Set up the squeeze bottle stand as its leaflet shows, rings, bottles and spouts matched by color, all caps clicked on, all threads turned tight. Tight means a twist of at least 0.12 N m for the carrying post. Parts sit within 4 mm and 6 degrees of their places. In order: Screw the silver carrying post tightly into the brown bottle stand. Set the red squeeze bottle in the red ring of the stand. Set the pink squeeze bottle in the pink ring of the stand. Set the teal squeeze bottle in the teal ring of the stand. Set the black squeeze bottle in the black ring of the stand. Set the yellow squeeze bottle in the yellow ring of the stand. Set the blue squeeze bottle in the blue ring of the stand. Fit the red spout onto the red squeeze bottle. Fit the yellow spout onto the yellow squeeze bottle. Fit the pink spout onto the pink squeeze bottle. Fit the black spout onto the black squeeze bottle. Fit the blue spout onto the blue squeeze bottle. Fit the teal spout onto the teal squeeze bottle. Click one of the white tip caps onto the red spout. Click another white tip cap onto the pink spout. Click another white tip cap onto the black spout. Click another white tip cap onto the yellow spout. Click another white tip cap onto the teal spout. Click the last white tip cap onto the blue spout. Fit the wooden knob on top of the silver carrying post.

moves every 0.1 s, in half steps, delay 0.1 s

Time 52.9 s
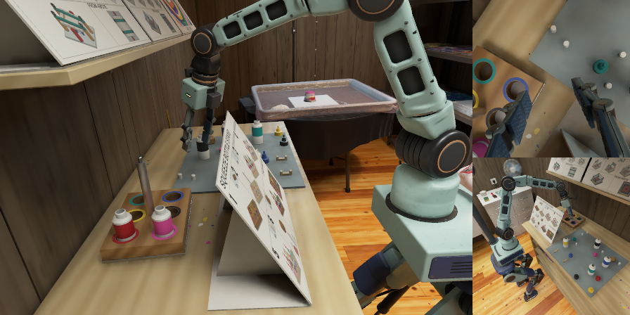C523 R466574461475594523566499575060e560491406

R545504594502498503500
R548506594504498505500
R548510594504496505500
R548512591504496505500
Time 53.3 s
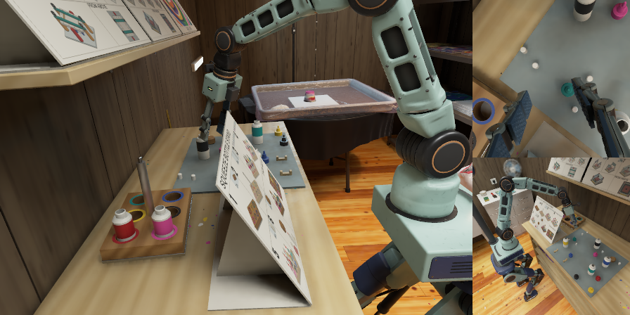C523 R476576483471593524564500577060e563489413

R548512591505498506500
R551512595505498506500
R551514592506496505500
R549514593506496505500
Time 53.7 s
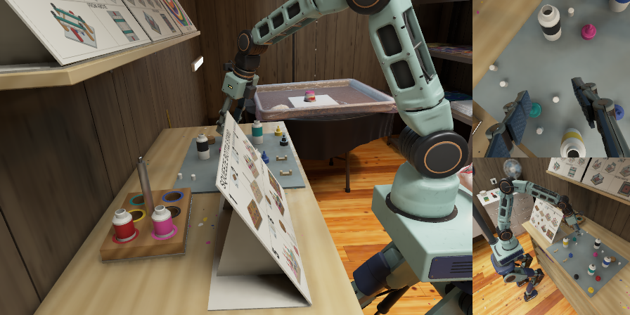C523 R486578500467591525562501578060e566489421

R551512592505498506500
R552512593505498506500
R551514592505496506500
R549514593506496505500
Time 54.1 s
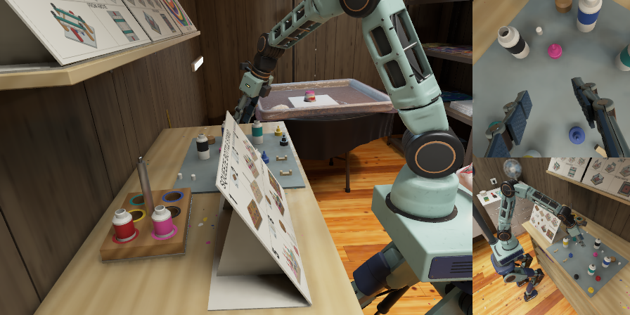C523 R498581523462588528560501580060e566490431

R551514592506498505500
R550512590505498506500
R549512589505496506500e499524558
R544512579504496505500
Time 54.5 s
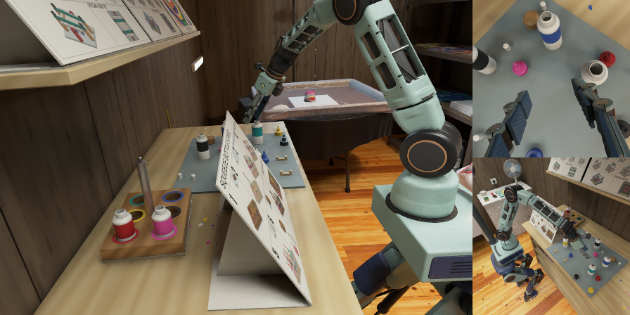C523 R509584544457585530558501581060e567494444

R536510565504498505500
R527508547
R517504530504500502500
R506502515
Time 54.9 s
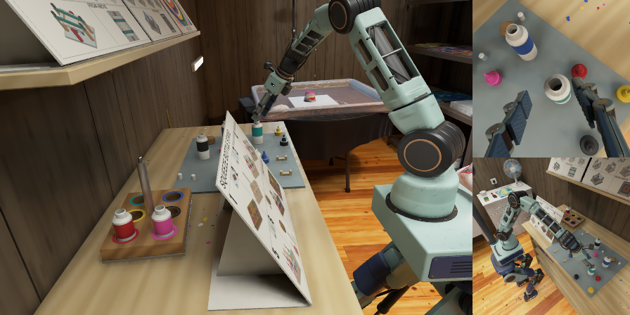C523 R516586557454584531556501583060e567499454

hold
R501500502
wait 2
R496514501
R491530504
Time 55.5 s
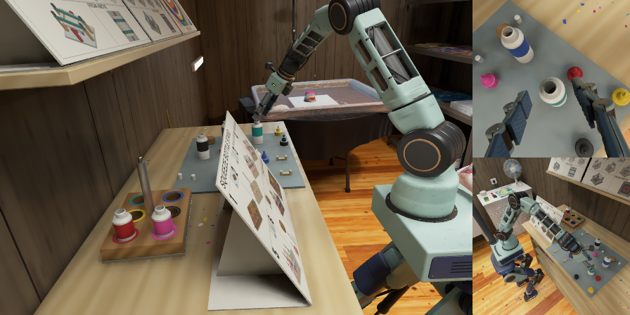C523 R517586558454583532557500582060e568499456

R487546510
R486554511
R488544507
R494528505501500502500
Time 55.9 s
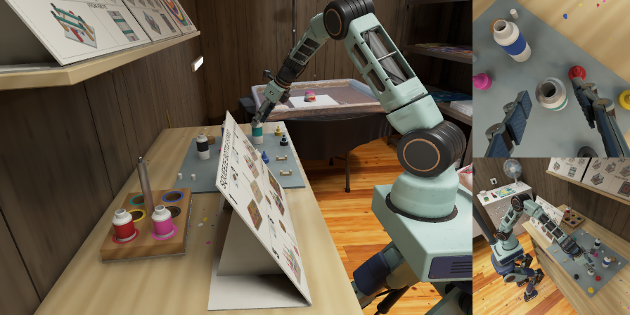C523 R514596560454583531556500583060e565503460

hold
R500504500
hold
R500500500500500500481
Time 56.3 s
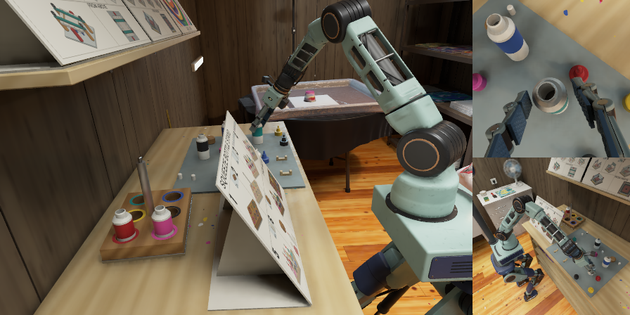C523 R513599561453583532556500583060e565504461

R500500500
hold
hold
hold
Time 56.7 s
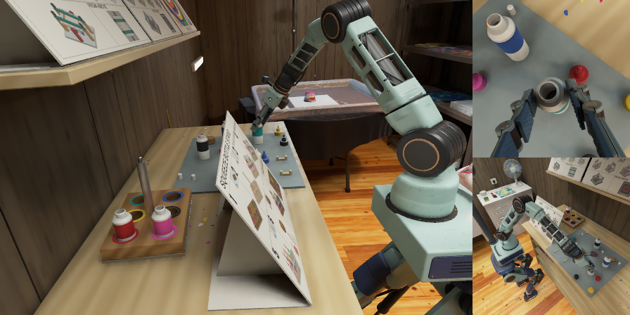C523 R513599560453583532556500583043e565504461

hold
R500500500500500500497
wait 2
R496488495
R490476487500498500500
R474462469499494498500
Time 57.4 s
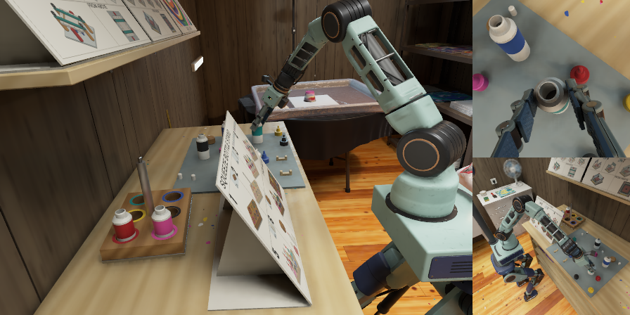C523 R513598560453583532556500583043e565504461

R455458453499492498500
R439464438499490498500
R432476429499490498500
R427486422498488497500
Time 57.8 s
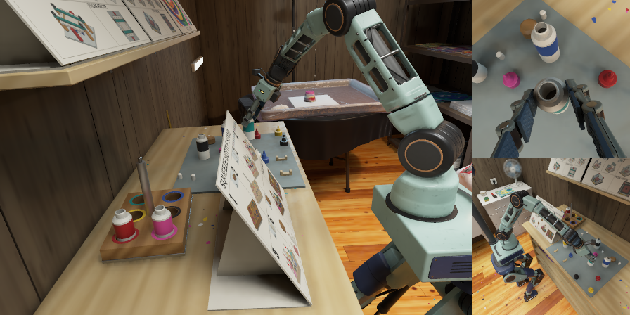C523 R502590549452583528551500586043e564500453

R427492422496486498500
R428494424497488500500
R427496422497488500500
R424496422498486497500
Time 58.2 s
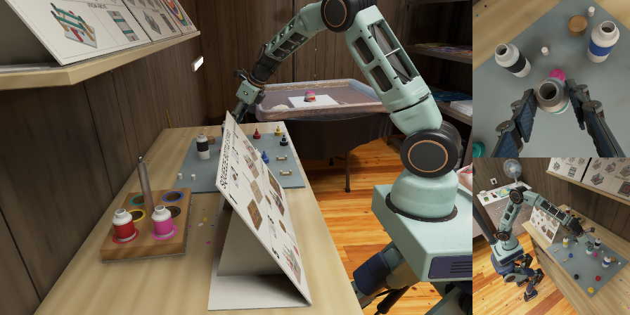C523 R486588531451584522543501590043e561497445

R425498423498486497500
R428498424499488498500
R427496422497488500500e473506470
R425496423497488500500
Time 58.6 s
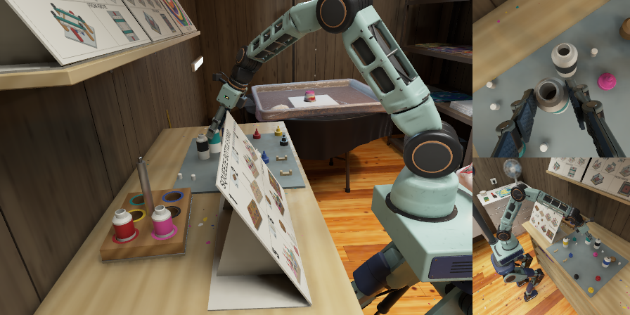C523 R472587516451586517535501594043e557497439

R425498423499488498500
R428496424499488498500
R429498421497486500500
R429498418497488500500
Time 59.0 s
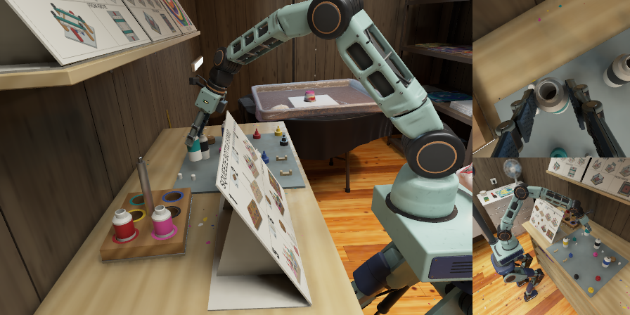C523 R454587497451587511525502597043e550499433

R432496419500488500500
R437498415501488502500
R441498411501488504500
R448498407502490506500
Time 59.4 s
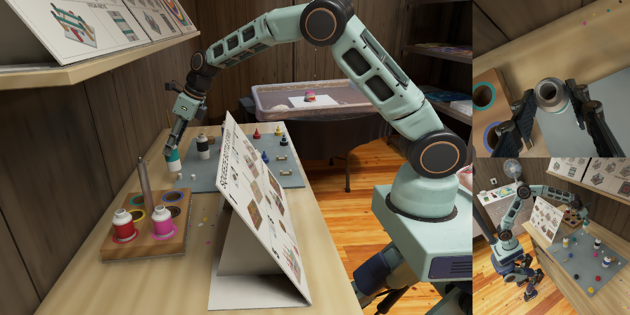C523 R439586478450586506516502599043e545502428

R453500407502490506500
R457502405502490506500
R460502410502490506500
R466502421502492506500
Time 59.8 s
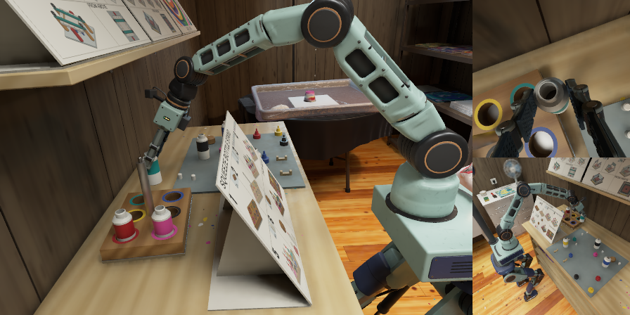C523 R430586460447585504509501600043e543502420

R475502439502494506500
R483502460
R489500476501498502500
R494500489
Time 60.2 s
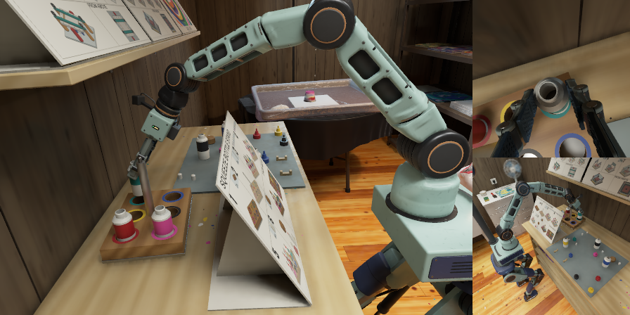C523 R424587445443582503505500600043e542502415

hold
hold
hold
R500512500e495504494
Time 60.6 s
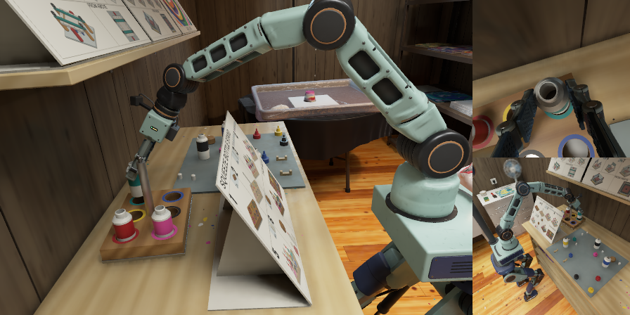C523 R424587444443582503504500600043e542503414

R500522500
R500528500
R501526502
R501532502
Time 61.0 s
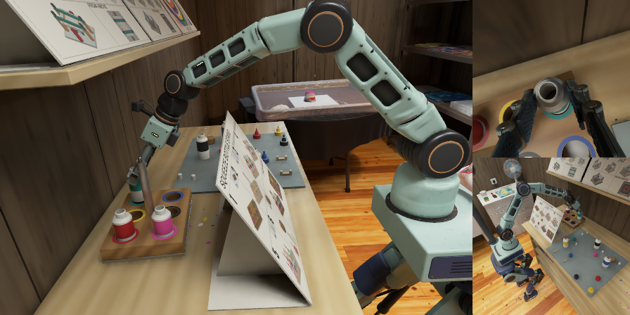C523 R424591444443582503504500600043e541504414

R500536500
R502532499
R502522499
R500510500
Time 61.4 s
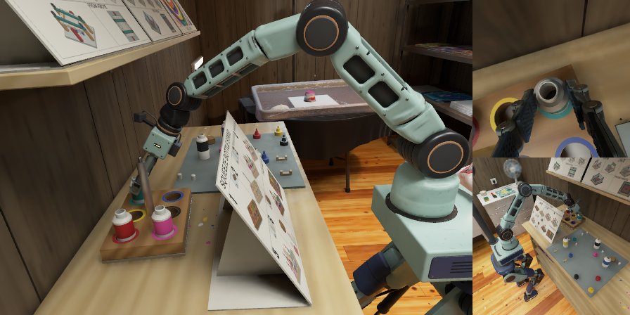C523 R424598444443582503504500600043e539505415

hold
hold
R500502500502498499510
hold
R500502500499500498500
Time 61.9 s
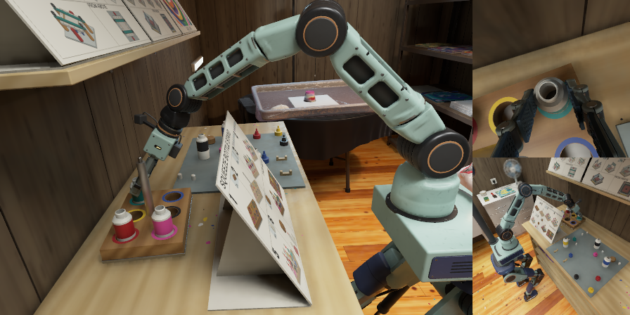C523 R424599444443582503504499600043e539506415

hold
R503494500
R506484501
R512464503
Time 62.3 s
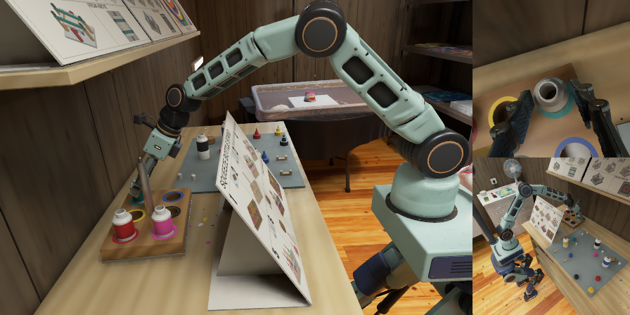C523 R424599444444583502504500600053e539506415

R519446508500502500500
R526442528499506498507
R533452558498510494500
R538468584497514492500
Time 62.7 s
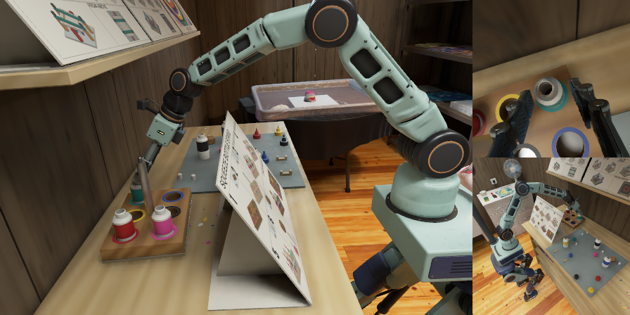C523 R428589447444583503506500600055e544501415

R538482594497514492500
R537494600498516491500
R534500599498516491500
R535502601498516491500
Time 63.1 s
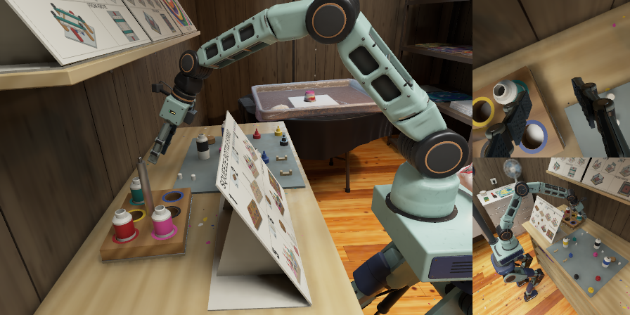C523 R436584467450586507517501599060e545501420

R537502600498516494500e487516530
R539502599498516494500
R539502596500516493500
R541504599500518493500
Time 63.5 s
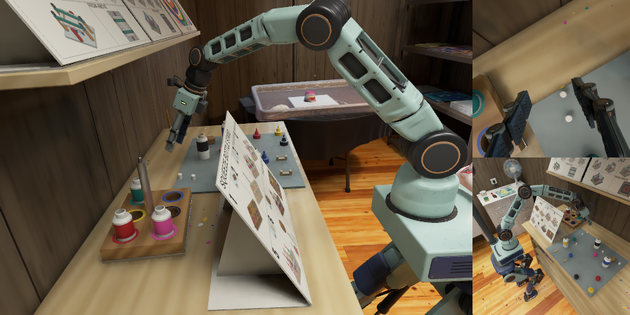C523 R444584489456589511528502596060e542504428

R541504599498518494500
R540504597498516494500
R538504594501516494500
R534504582501514494500
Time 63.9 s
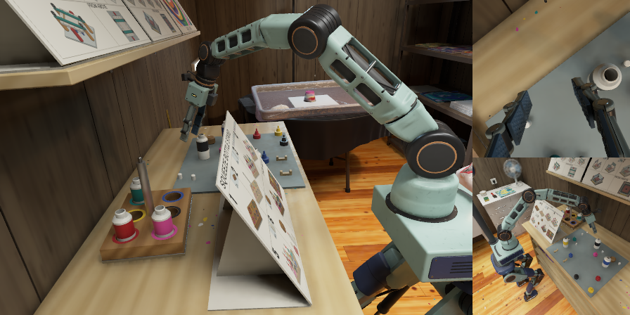C523 R453585511463591515541501591060e540509438

R529502568499512496500
R521502552500508497500
R514502532502506499500
R506500515
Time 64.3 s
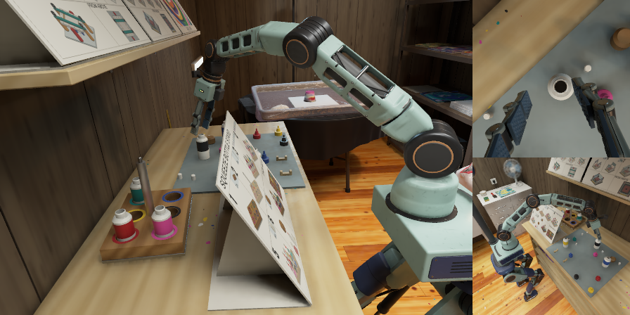C523 R460585527467593518549500587060e539515447

R502500506
R500500500500500500500
hold
hold
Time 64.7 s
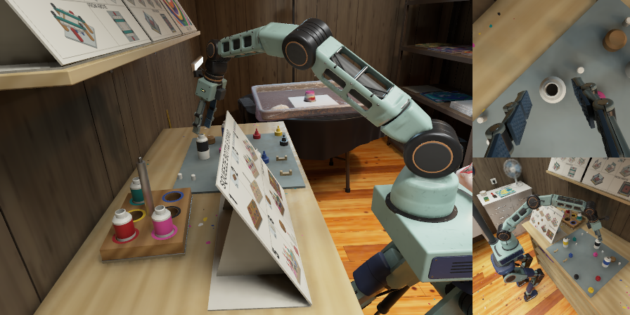C523 R461586529468593519550500587060e539516448

R498514501
R498532501
R497550502
R494556505498502501500
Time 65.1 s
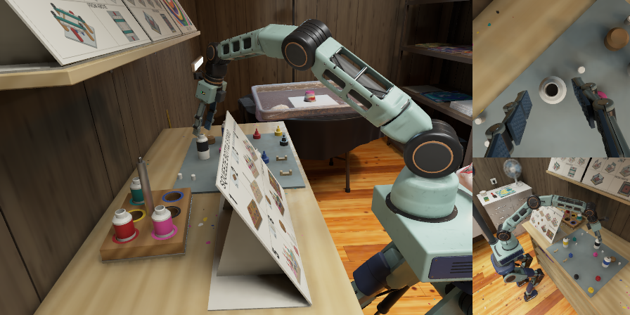C523 R460589529468593519550500587060e539516448

R494546505
R497530502500500500500
R498514501
hold
